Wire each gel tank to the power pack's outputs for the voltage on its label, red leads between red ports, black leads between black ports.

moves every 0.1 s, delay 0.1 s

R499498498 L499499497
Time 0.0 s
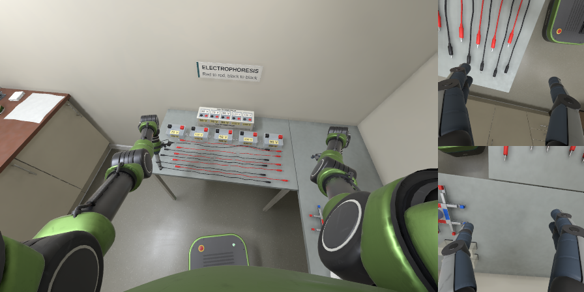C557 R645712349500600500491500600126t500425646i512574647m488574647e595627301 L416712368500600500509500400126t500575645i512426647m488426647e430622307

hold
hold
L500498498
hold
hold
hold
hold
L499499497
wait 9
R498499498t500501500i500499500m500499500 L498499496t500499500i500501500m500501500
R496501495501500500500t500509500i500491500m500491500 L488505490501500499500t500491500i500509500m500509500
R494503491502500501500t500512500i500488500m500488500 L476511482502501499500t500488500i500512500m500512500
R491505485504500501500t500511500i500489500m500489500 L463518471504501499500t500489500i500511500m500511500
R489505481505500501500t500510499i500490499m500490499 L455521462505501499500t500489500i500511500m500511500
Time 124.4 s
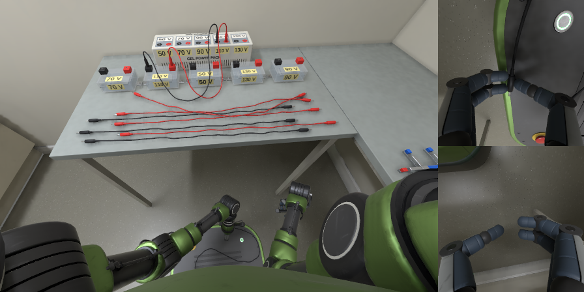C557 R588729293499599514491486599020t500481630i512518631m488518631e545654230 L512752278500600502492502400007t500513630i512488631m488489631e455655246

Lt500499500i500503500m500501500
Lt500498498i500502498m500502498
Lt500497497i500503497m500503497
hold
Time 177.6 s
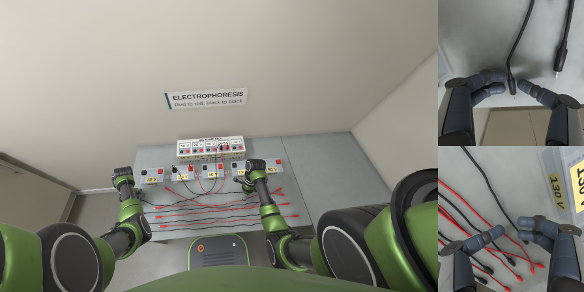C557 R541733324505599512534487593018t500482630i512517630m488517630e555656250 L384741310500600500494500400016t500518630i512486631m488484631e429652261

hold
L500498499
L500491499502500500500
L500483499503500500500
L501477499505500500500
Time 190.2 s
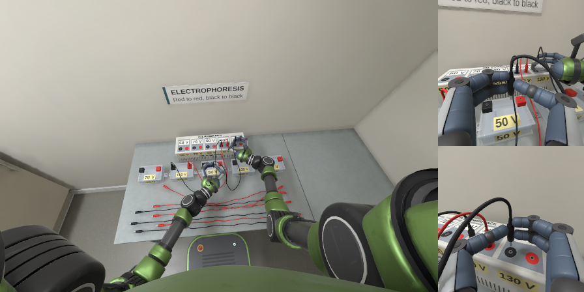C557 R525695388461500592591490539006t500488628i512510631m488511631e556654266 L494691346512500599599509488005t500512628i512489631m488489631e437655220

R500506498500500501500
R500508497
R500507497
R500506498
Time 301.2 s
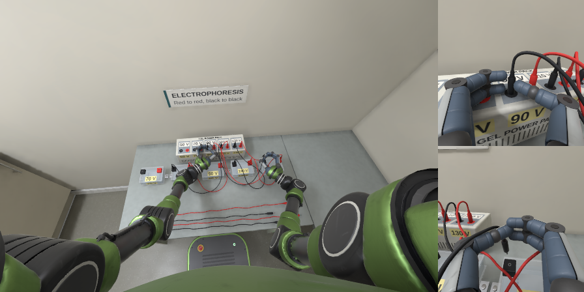C557 R570700367482497598598488517000t500495629i512502631m488502631e558656252 L484707384522497598598503478010t500513625i512486631m488485631e448650269

R500485498498500504500t500496499i500505499m500505499 Lt500499500
R500477496497500506500t500488500i500513500m500513500 Lm500499500
R500473493497500508500t500486501i500516501m500515501
R502476486497500507500
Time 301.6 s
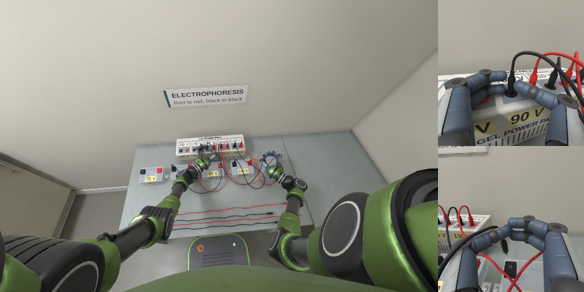C557 R570697367482498598598492518000t500492628i512506630m488506630e556656250 L484707384522497598598503478010t500512625i512486631m488485630e448650269

R504481477498500505500m500507500
R506488469499500503500
R507494463 Lm500500501
R508498461
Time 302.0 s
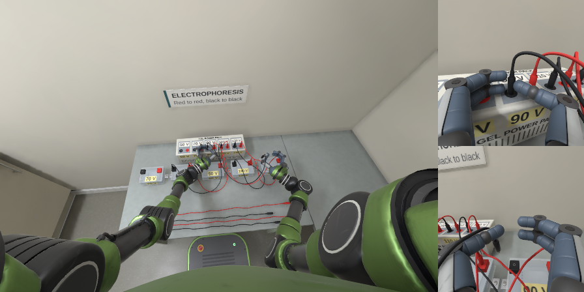C557 R571690360482500598598499518020t500481630i512519631m488518631e552656243 L484707384522497598598503478010t500512625i512486631m488484630e448650269

R508500460
R509501460500501500500
R509502461499501500500
R510505461498502500500
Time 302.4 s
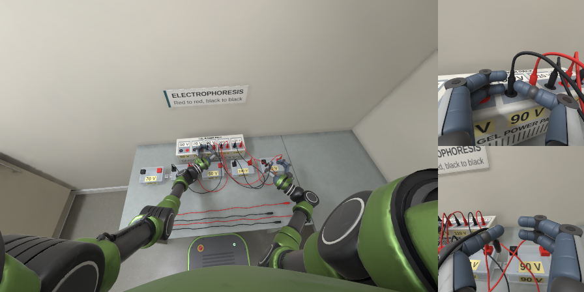C557 R574690347482500598598500518021t500481630i512519631m488518630e546656238 L484707384522497598598503478010t500512625i512486631m488484631e448650269

R511507462498502500500
R511510463497503499500
R512512464496504499500 Lm500501500
R512514465495504499500 Lm500501499
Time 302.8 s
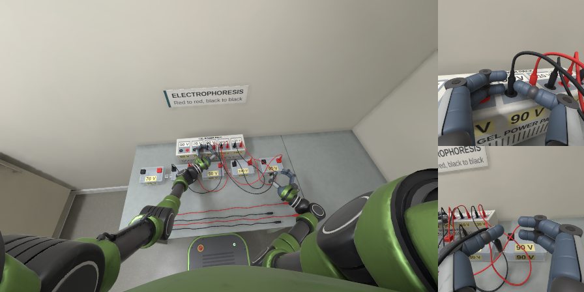C557 R578692334485503599599500515021t500481630i512519631m488518630e540655237 L484707384522497598598503478010t500512626i512486631m488484631e448650269

R512516466495504500500
R511519470494503500500
R509522477494502499500 L500499499
R507525484493500499500
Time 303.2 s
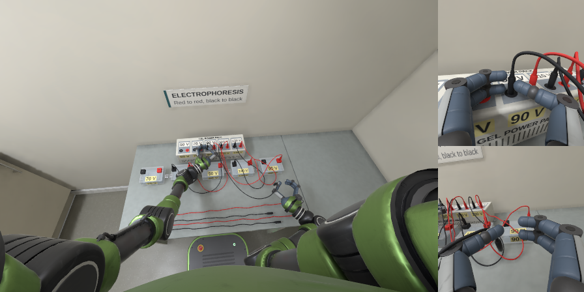C557 R582698323489509599599500511021t500481630i512519631m488518630e536654239 L484707384522497598598503478010t500512626i512486631m488485630e448650269

R505526489493499499500
R503527493493499499500
R502527495493499499500
R502526496493499499500
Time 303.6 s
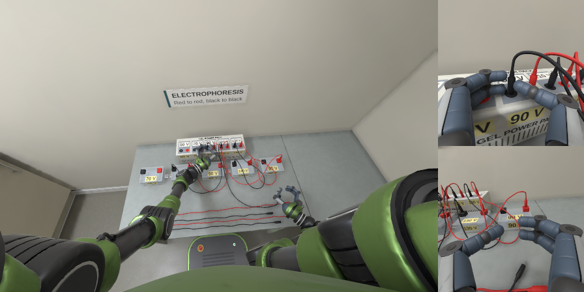C557 R584707319489516598599500511021t500481630i512519631m488518630e538655241 L484707384522497598598503478010t500512626i512486631m488485630e448650269

R502525496494499499500
R502520496495499499500
R501512498 Lm500499501
hold
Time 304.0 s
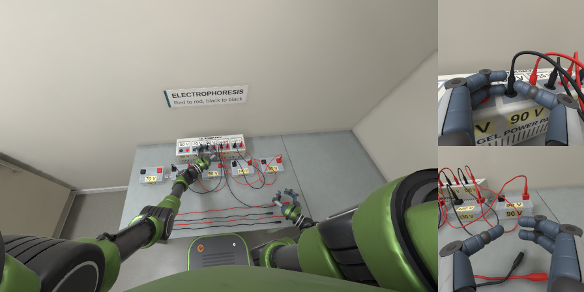C557 R585716317488523597599500512021t500481630i512519631m488518630e541655242 L484707384522497598598503478010t500512626i512486631m488485630e448650269

hold
hold
hold
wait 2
L498498495m500500499
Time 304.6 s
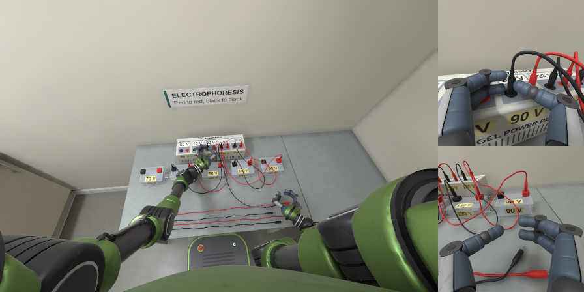C557 R585717317488525596599500512021t500481630i512519631m488518630e542655242 L484707384522497598598503478010t500512625i512486631m488484631e448650269

L497496491
L496494485t500500499
Rt500501499i500499499 L496491483t500502501i500497499m500499500
Rt500503498i500497498m500498499 L497485484t500504503i500497500
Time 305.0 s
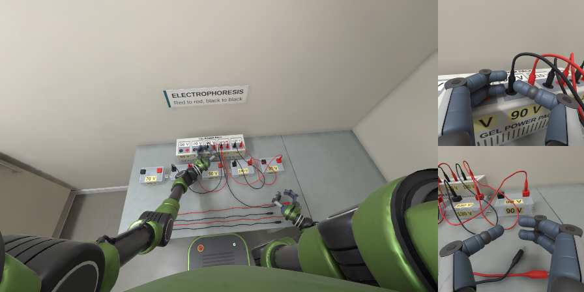C557 R585717317488525596599500512021t500481630i512519631m488518630e542655242 L483706381522497598598503478010t500512625i512486631m488484630e448652265

Rt500501500i500499500m500500501 L499478489t500505504m500499501
Rt500502499i500498499m500498499 L500470492500501500500
R500500499500499500500t500499501i500500501m500499501 L498465492t500503502
R500501499499496497500m500499500 L491462486500502502500
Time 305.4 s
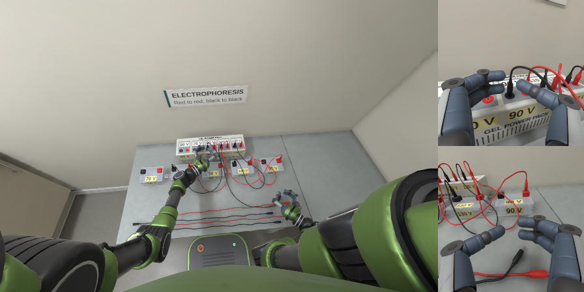C557 R585717317488525596599500512017t500483629i512517630m488517630e542655243 L483699377522497597597503478016t500517629i512483631m488483631e447655255

R500503498499492493500 L484463479499503505500
R500504498499488488500 L478473474497504509500
R500505497499485485500 L473486472496505511500
R500506497498483484500 L472498472494506513500
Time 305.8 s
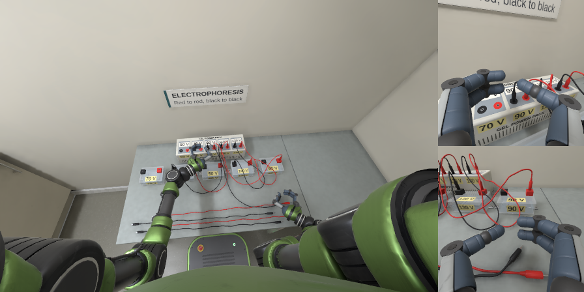C557 R585718317481527594597491522018t500482629i512517631m488517631e544656243 L478688371526501597596509474017t500518629i512483631m488483631e445656242

R500507497498482483500 L473504472493506513500
R500507498497482483500 L476507472492506514500
R500506497498482483500 L478509473492506514500
R500505497498482483500 L479509473492506514500
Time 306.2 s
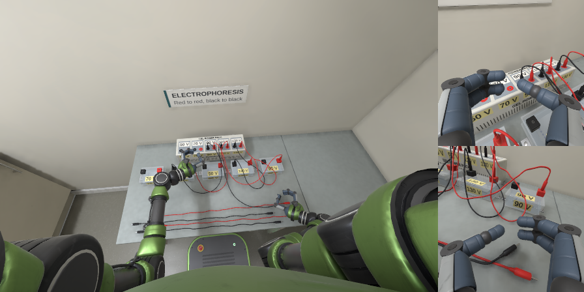C557 R585721316468534588587474542018t500482629i512517631m488517631e548656244 L469689361532514594592521466017t500518629i512483631m488483631e445656233

R501505496498482484500 L479510473491506513500
R501505496497481484500 L479510473491506513500
R501504495497481484500 L479511472491506513500
R501503495497481484500 L479512472492506514500
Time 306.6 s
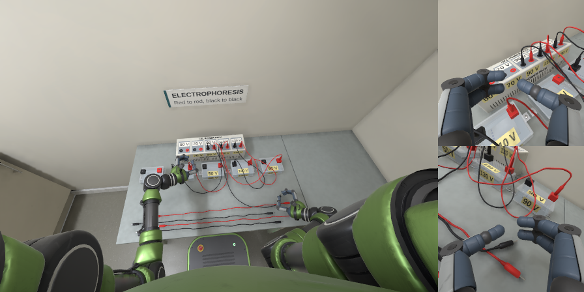C557 R585723315457544579570460560018t500482629i512517631m488517631e551656245 L462693352535528589585531457017t500518629i512483631m488483631e447656228

R501503495498481485500 L479511473492506514500
R501503496498481485500 L480511473491506514500
R501503496498481485500 L480511473491506513500
R501503496497481484500 L480511473491506513500
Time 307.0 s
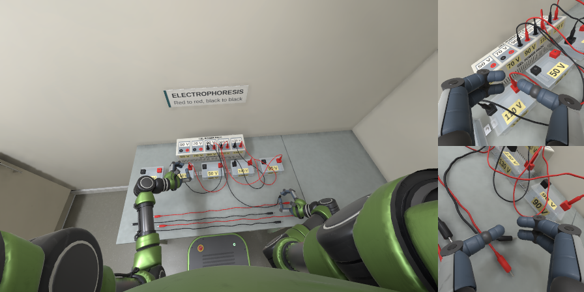C557 R585725314450554567546451574018t500482629i512517631m488517631e553656246 L455698343536543583575539447017t500518629i512483631m488483631e449655225

R501502495497481484500 L481511473491506514500
R501502496497481484500 L481511473491506514500
R501501496498481485500 L481511472491506514500
R501501496498481485500 L480511472491506514500
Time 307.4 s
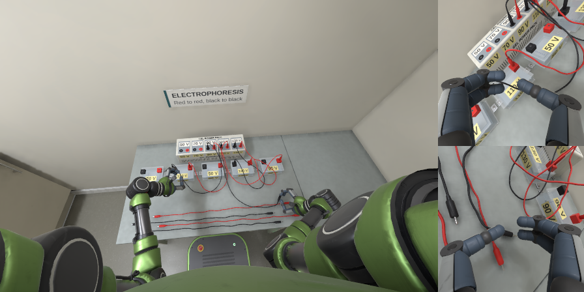C557 R585726312447566554519448583018t500482629i512517631m488517631e553656246 L449702334533557575565545438017t500518629i512483631m488483631e450655223

R501500496498482485500 L480510473491506514500
R500499496497482484500 L480511473490506514500
R500498497498481484500 L480511473490506513500
R501496498498481484500 L480511472490506513500
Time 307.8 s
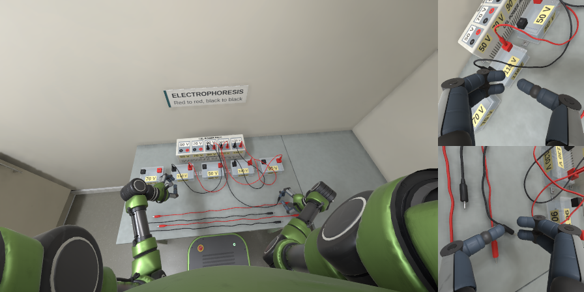C557 R586726311450577540491449586018t500482629i512517631m488517631e552656245 L442706325528569566552547429017t500518629i512483631m488483631e452655222

R501495498498481485500 L480511472491506513500
R501494497498481485500 L481510472491506514500
R500494497498481485500 L481511473490506514500
R500493498499481485500 L481510473490506514500
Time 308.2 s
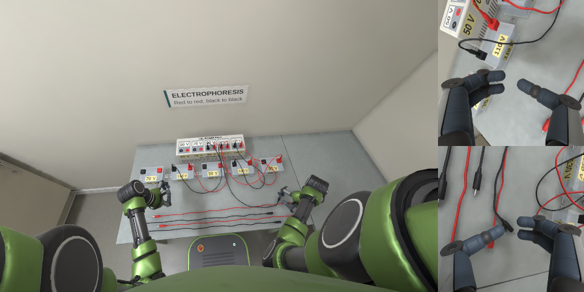C557 R586725310457586527463455581018t500482629i512517631m488517631e551656242 L435710315521580557540546421017t500518629i512483631m488483631e453654220

R500492499499481484500 L480511473490506514500
R500492501499481484500 L480512473491506514500
R500493502498481484500 L480513474490507514500
R500494505498481485500 L481514475490506514500
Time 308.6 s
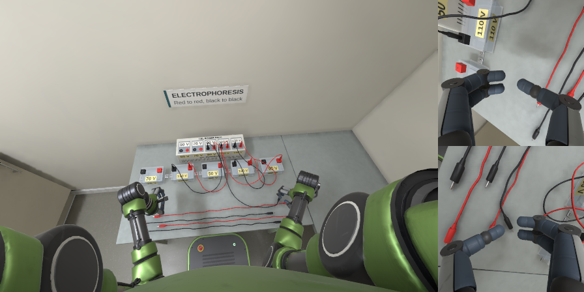C557 R587723309469593517438466571018t500482629i512517631m488517631e550656239 L428714306511588546526542413017t500518629i512483631m488483631e454654218

R500496507498482485500 L481514476490506513500
R499501509497483485500 L482514478491506512500
R499508509496485485500 L484512481492505511500
R499517507496490486500 L489508487
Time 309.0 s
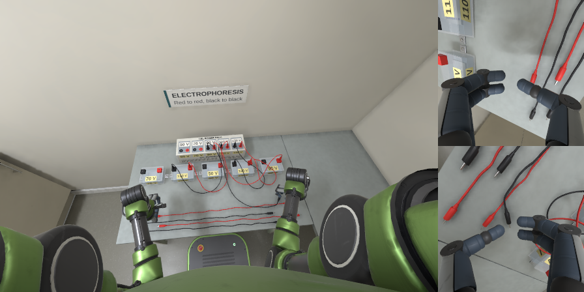C557 R587722312483598509420481557018t500482629i512517631m488517631e551656237 L421719298501593535514535407017t500518629i512483631m488483631e454654217

R499523504496495489500 L495504493497502504500
R499519501497498493500
hold
R500502499500500499500
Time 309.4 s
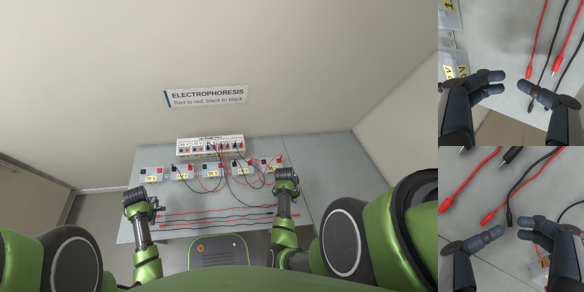C557 R587729313495600503414494551018t500482629i512517631m488517631e553656239 L419721296497595532510532406017t500518629i512483631m488483631e454653216

hold
hold
hold
R500500499
hold
